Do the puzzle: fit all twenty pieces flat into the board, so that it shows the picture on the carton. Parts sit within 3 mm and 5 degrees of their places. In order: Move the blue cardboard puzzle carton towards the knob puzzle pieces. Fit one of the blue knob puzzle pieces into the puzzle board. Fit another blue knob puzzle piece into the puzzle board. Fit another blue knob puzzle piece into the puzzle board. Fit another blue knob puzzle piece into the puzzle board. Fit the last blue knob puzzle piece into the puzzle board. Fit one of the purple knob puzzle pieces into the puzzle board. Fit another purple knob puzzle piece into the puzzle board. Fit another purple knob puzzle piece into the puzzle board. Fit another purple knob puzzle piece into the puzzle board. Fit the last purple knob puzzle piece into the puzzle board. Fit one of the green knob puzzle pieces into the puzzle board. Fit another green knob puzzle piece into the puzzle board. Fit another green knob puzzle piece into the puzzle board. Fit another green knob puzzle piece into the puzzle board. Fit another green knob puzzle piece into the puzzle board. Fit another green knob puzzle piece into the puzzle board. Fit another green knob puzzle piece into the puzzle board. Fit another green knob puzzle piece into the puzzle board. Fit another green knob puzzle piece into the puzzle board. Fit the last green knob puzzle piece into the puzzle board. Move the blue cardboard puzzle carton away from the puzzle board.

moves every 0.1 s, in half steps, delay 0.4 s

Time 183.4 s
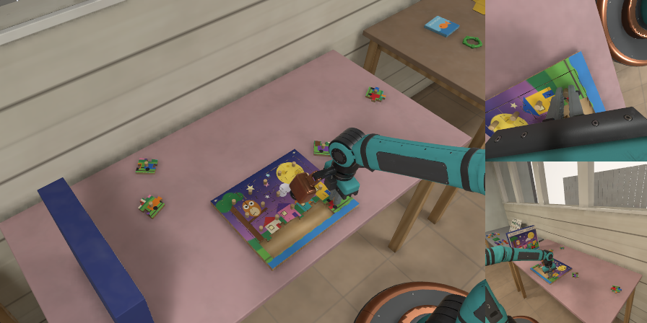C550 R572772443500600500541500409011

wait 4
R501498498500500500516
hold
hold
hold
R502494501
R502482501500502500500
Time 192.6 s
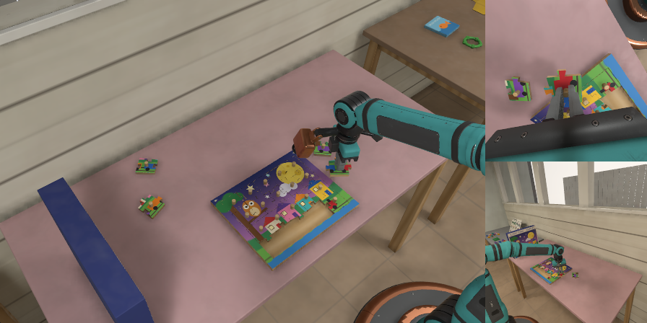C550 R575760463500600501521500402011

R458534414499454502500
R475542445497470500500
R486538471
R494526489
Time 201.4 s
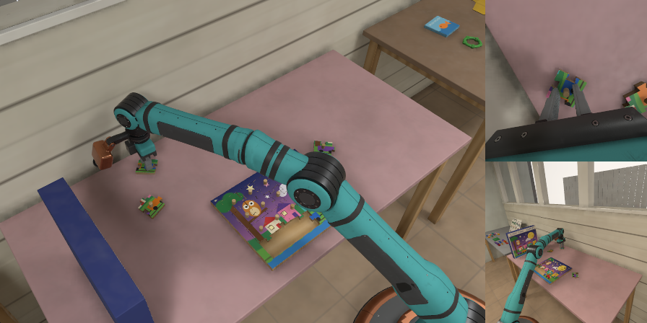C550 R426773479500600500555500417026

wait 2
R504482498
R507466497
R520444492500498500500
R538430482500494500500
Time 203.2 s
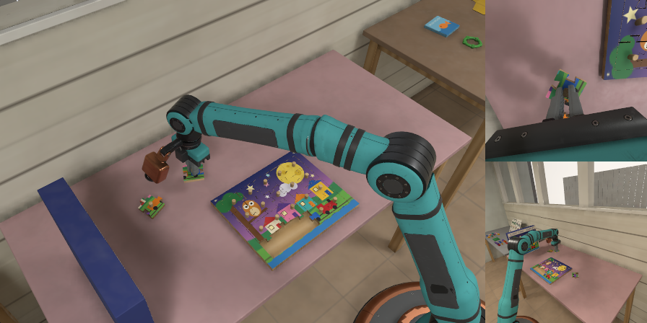C550 R469760460499600501574501433010

R656496430499476498500
R655496431500476500500
R657496431499476498500
R656496431499476498500
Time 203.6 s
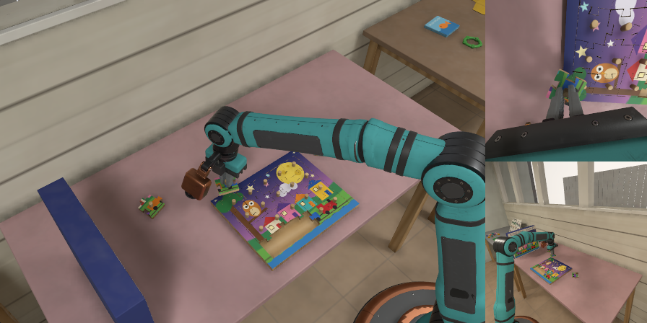C550 R495760449500600500583500445010

R653498430499476498500
R647504433499476498500
R628520443499480498500
R601536456499484498500
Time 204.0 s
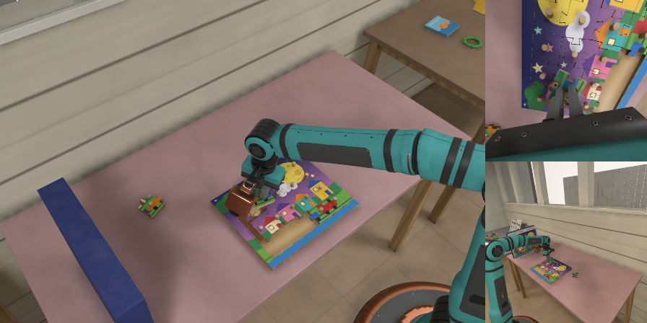C550 R520760437499600500590501457010

R562544472500490500500
R533542485
R515526494500498500500
hold
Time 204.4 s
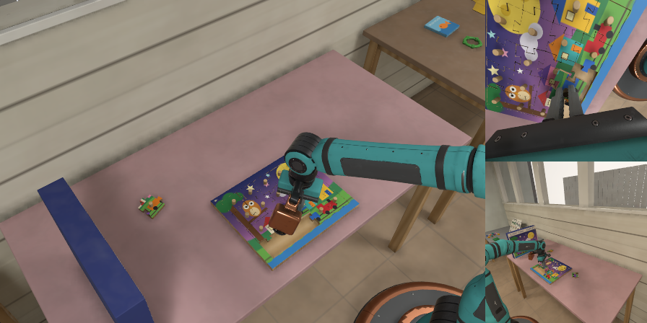C550 R543762427500600500595500469010

hold
hold
hold
hold
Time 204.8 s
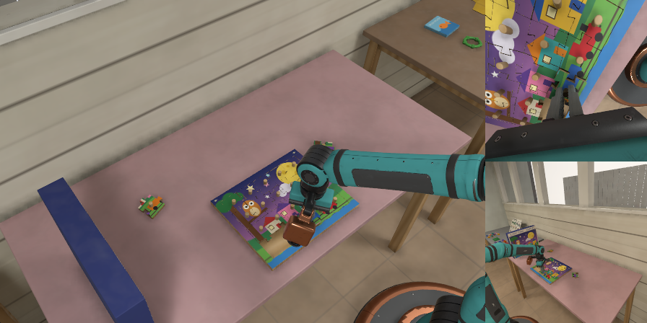C550 R549768424500600500596500472010

R500498500
R499500498
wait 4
R502498499
R502500499
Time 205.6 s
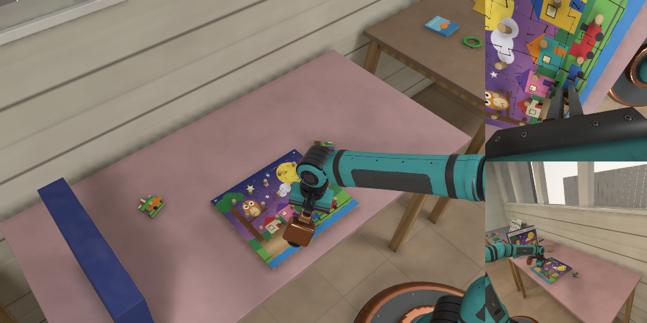C550 R549769424500600500596500472010

R502504499
R502508499
R502510499
R502512499
R502512499
R502512499
hold
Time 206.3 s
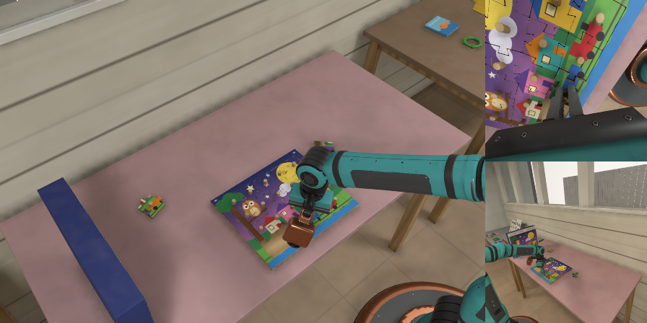C550 R549770424500600500596500472010

hold
R502498499
hold
hold
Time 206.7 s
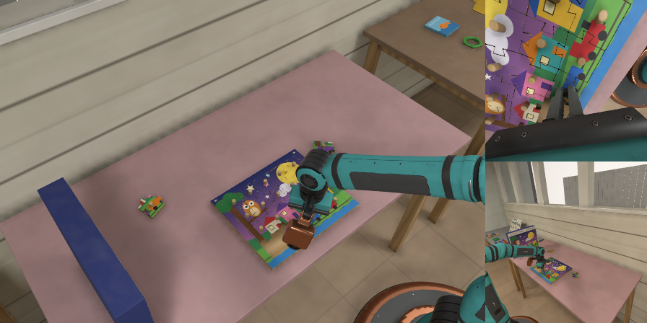C550 R549772424500600500596500472010

hold
hold
hold
R502498499500498500516
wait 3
R500492500
R500480500
R492466500500502500500
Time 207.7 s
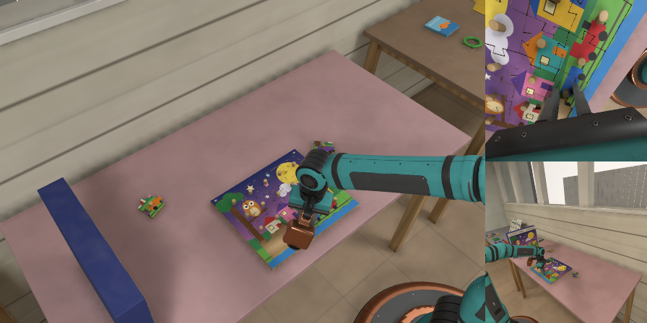C550 R549772424500600500596500473026

R475448501500506500500
R449444504500510500500
R412452507500516500500
R381468509500522500500
R356482512500526500500
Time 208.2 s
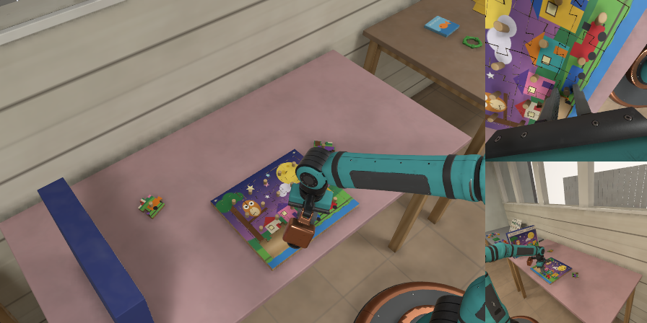C550 R548770424500600500596500473026

R345490512500528500500
R340494512501528502500
R339498513501528502500
R338498513501530502500
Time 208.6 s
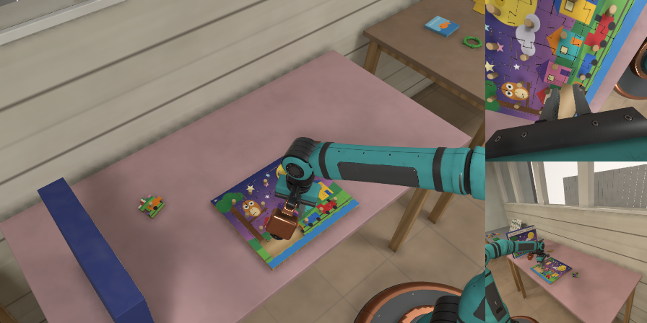C550 R537762425500600500594500465026

R338498514499530503500
R339498513499530503500
R339498513499528503500
R340498513501528502500
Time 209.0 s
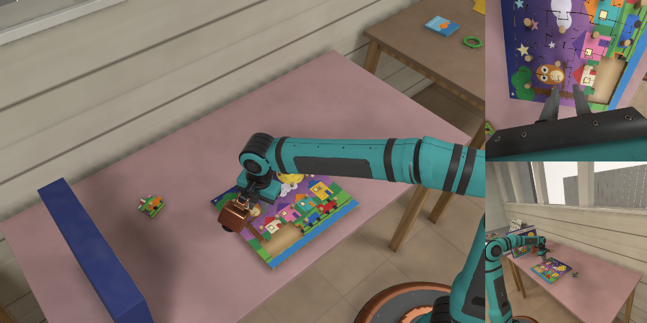C550 R511761428501600500587499451026

R338498514501528502500
R338498513501530501500
R340498515500530503500
R340502514500530503500
